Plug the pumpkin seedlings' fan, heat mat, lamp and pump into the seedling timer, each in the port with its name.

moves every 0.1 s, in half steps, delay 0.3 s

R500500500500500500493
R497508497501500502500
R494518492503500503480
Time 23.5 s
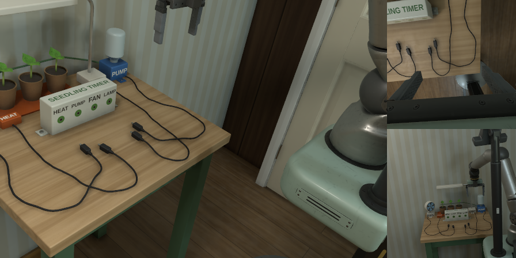C533 R505588474500600500565500576110e587497450

R488534483504500505500
R480552474506498508476
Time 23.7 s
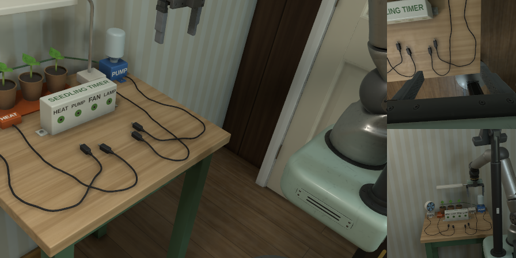C533 R505588474500600500565500576103e587497450

R475570467508498509500
R473578464509500511476
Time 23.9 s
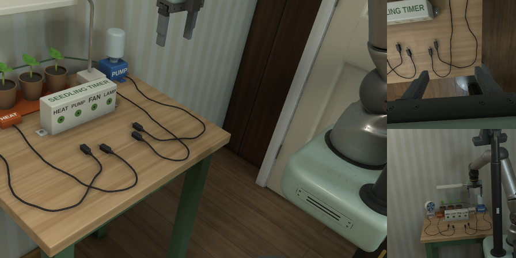C533 R504590472498600502565500576084e586498449

R472582462510500513500
R472580462510498513485
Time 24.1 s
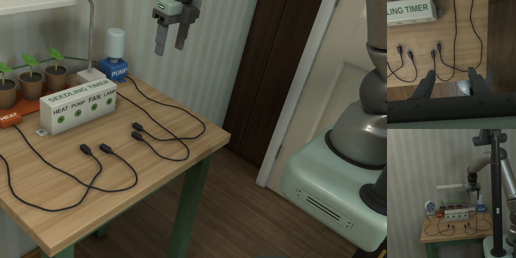C533 R502597469495600504564500576060e584498448

R473578464510498513500
R475574467509500511500
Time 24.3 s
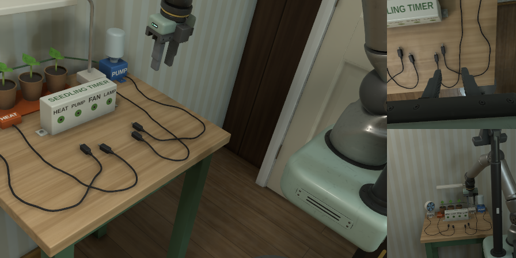C533 R499606465491599508564500576036e581500447

R479562472508500509500
R484550479505498507500
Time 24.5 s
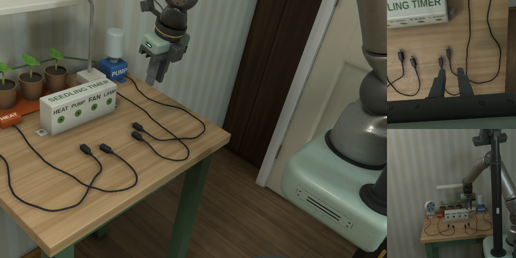C533 R496615461486598512564500577021e577502444

R491538484
R493526490
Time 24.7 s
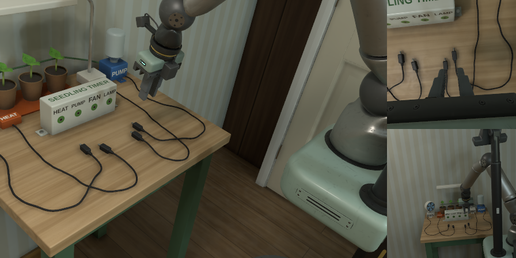C533 R493623457482597515564500577021e572505441

R495512493
R499504498
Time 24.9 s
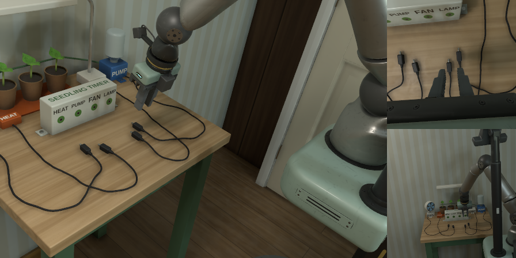C533 R492628455480597516563500577021e568508438

hold
hold
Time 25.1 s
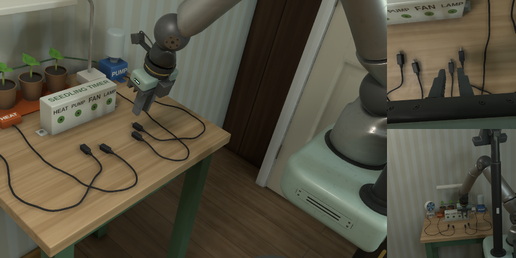C533 R491631454480597516563500577021e566510437

R500502500
R500512500
R500528500
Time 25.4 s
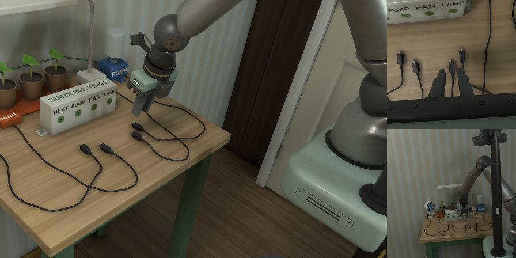C533 R491631454480597516563500577021e566510437

R500546500
R499560498
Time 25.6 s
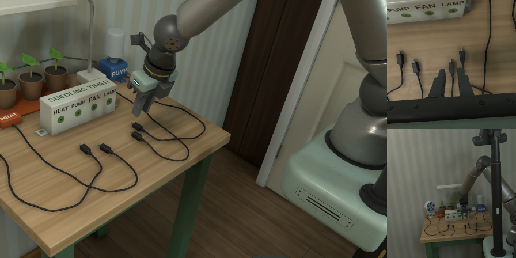C533 R491631454480597516563500577021e566510437

R501560497
R502552499
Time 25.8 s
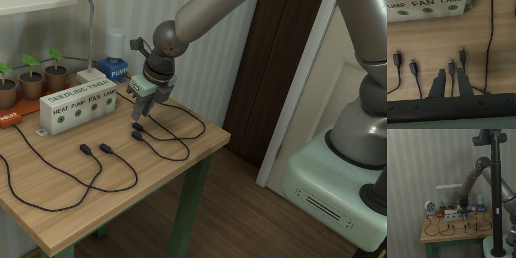C533 R491635454480597516563500577021e564511436

R500536500
R500524500
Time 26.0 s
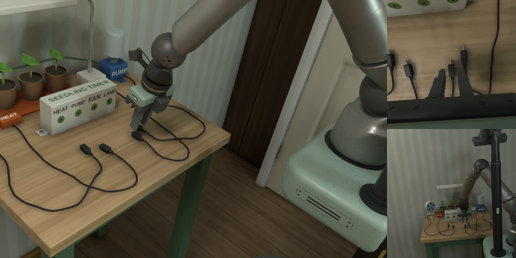C533 R491642454480597516563500577021e560515436

R500510500
hold
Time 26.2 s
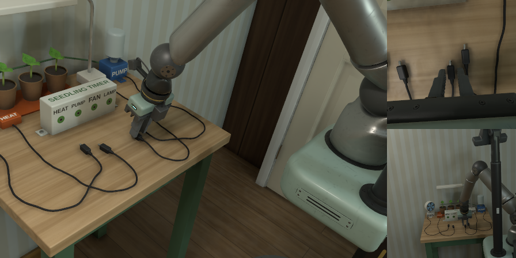C533 R491648454480597516563500577021e557518435

hold
hold
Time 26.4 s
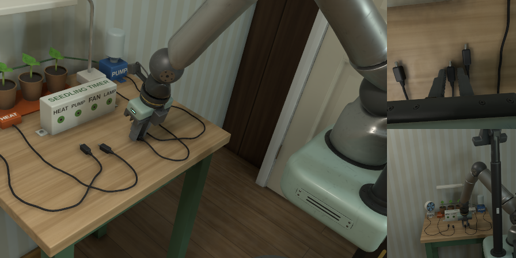C533 R491650454480597516563500577021e556520435

R500500500500500500479
hold
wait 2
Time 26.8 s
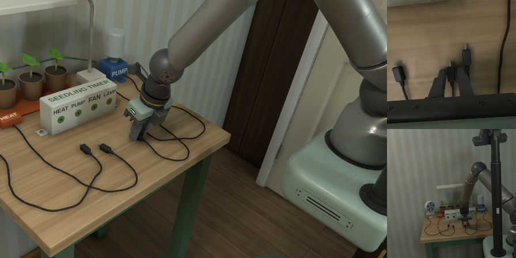C533 R491650454480597516563500577021e555520435

R500494500
R498482501
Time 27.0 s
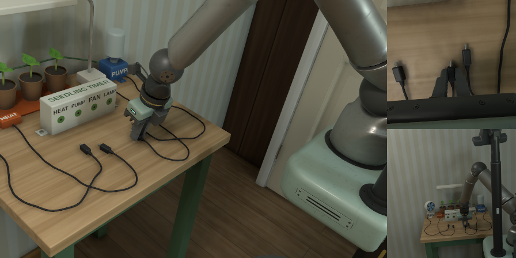C533 R491650454480597516563500577013e555520435

R490468513
R476456530
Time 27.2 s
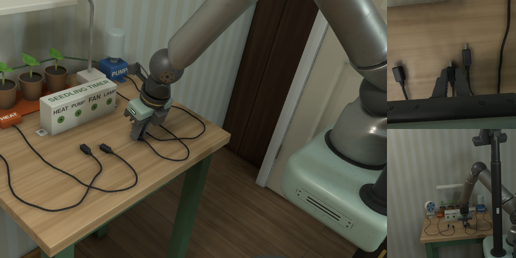C533 R491649454480597516563500577013e555520435

R463464545
R455484557
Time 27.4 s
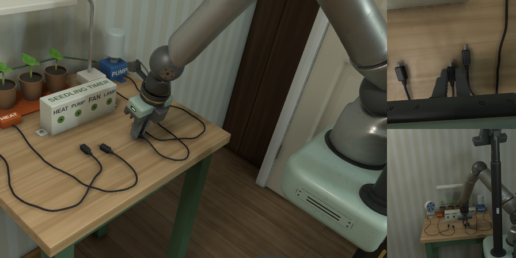C533 R491647454480597516563500578013e556519435

R454500555
R458502544
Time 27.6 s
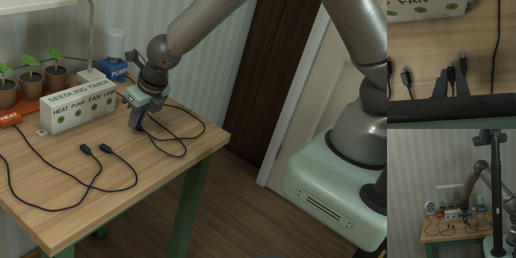C533 R487642458480597516563500577013e558517438

R466500532
R477500521
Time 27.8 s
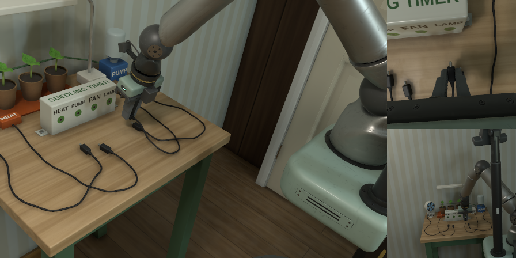C533 R482641465480597516563500577013e556519442

R487500510
R495500502
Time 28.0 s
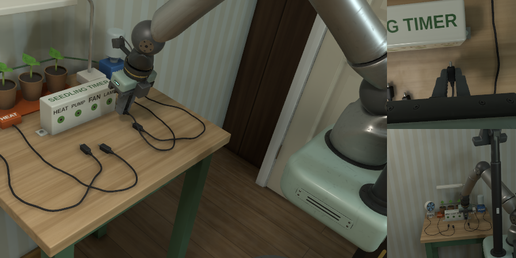C533 R478641469480597516563500577013e554521446

hold
hold
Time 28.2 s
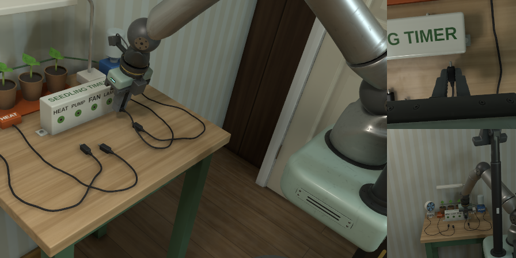C533 R476641471480597516563500577013e553523448

R495500502
R490500507
R489500509
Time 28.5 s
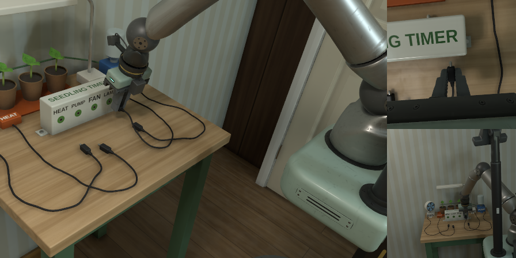C533 R475641471480597516563500577013e552523448

R487500510
R487500510
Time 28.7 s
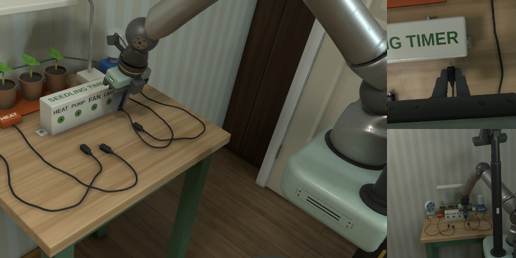C533 R475641472480597516563500577013e552524448

R486500513
R480500515
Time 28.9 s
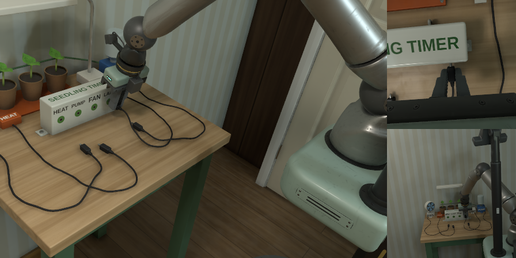C533 R473641473480597516563500577013e551525449

R478500519
R478500519
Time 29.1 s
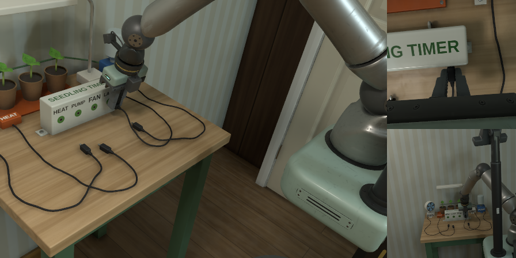C533 R473641473481597516563500577013e551525449

R485500511
R493500505
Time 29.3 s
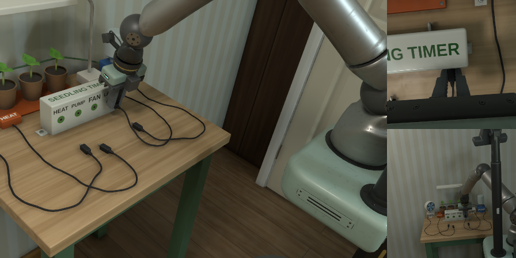C533 R472641474482597515563500577013e550526450

R501500497
R503500497
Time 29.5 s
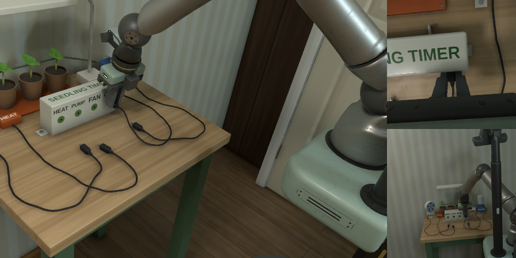C533 R471641474482597515563500577013e550527451

hold
hold
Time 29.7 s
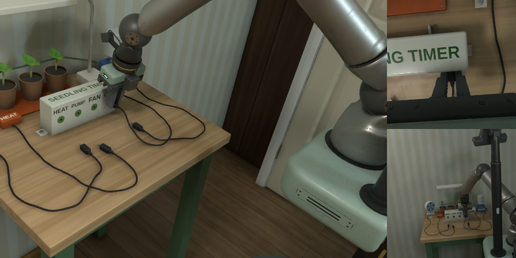C533 R471641474481597516563500577013e550526450

R504500498500500500512
hold
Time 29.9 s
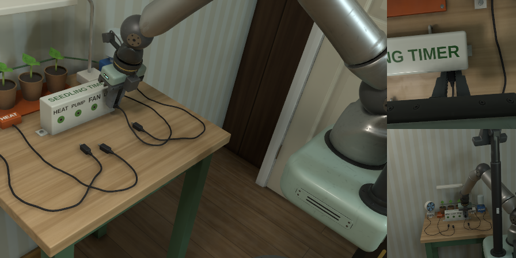C533 R471641474480597516563500577013e550526450

hold
R500498500
R502494499
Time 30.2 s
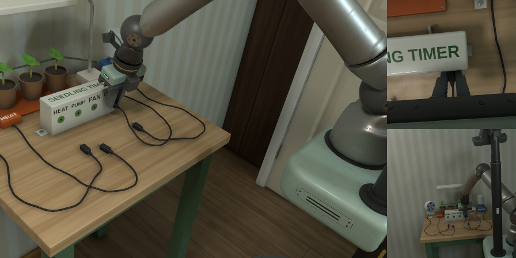C533 R472641474480597516563500577018e551526450

R503484497
R515474489
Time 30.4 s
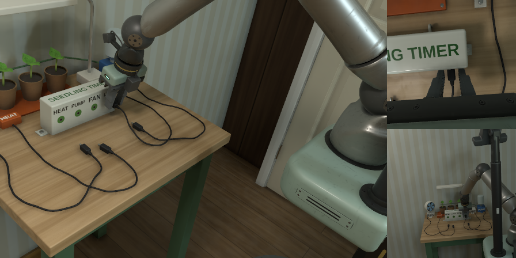C533 R472641474480597516563500577025e551526449

R531468482500498500500
R548474475
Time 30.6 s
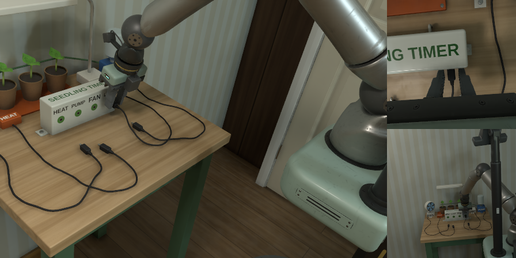C533 R472641474480597516563500577025e551525449

R557492471500498500500
R556504469
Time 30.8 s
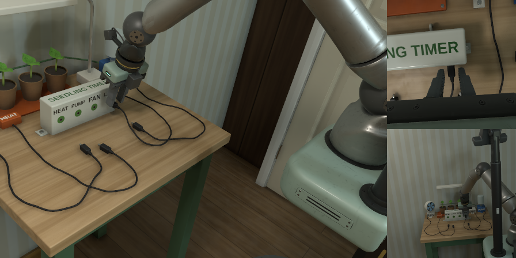C533 R473638473480597516563500577025e553523449

R548506475499498498500
R536504482
